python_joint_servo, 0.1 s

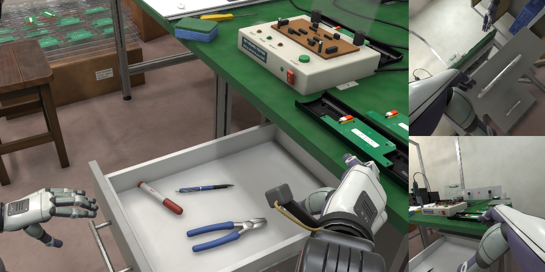R joints 62 60 -75 117 -117 7 -130, 519 -47 785, 0 80 -60, 90 26 34, 93, tips 15 -10 122, 21 103 119, 4 105 123, -13 105 119, -28 101 98. L joints -55 16 -13 101 32 50 -27, 134 205 518, 67 8 -74, -74 2 -67, 93, tips 15 10 122, 21 -103 119, 4 -105 123, -13 -106 119, -28 -102 98. Torso joints 236. Camera 256 -433 1198, 19 78 -60, 97 -24 0
right.servo_j([1.080, 1.047, -1.310, 2.035, -2.042, 0.129, -2.261])
right.gripper.move(0.093)
right.move_thumb(0.015, -0.010, 0.122)
right.move_index(0.021, 0.103, 0.119)
right.move_middle(0.004, 0.105, 0.123)
right.move_ring(-0.013, 0.105, 0.119)
right.move_little(-0.028, 0.101, 0.098)
left.servo_j([-0.953, 0.283, -0.230, 1.770, 0.550, 0.873, -0.472])
left.gripper.move(0.093)
left.move_thumb(0.015, 0.010, 0.122)
left.move_index(0.021, -0.103, 0.119)
left.move_middle(0.004, -0.105, 0.123)
left.move_ring(-0.013, -0.106, 0.119)
left.move_little(-0.028, -0.102, 0.098)
torso.move(0.236)

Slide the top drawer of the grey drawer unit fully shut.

right.servo_j([1.081, 1.047, -1.311, 2.035, -2.041, 0.128, -2.261])
left.servo_j([-0.948, 0.294, -0.233, 1.773, 0.550, 0.854, -0.467])
